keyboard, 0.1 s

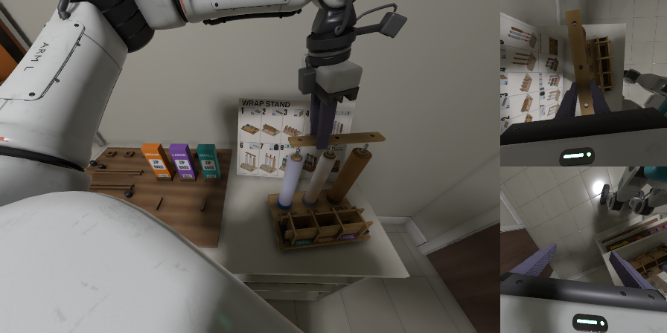R 474 214 -75, 0 100 0, -83 0 56, 128. L 162 232 325, 20 98 2, 11 0 -99, 29. Base. Head 34 45. Camera 526, 0 71 71, 100 0 0

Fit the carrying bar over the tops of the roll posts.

L> f1 w1 x29
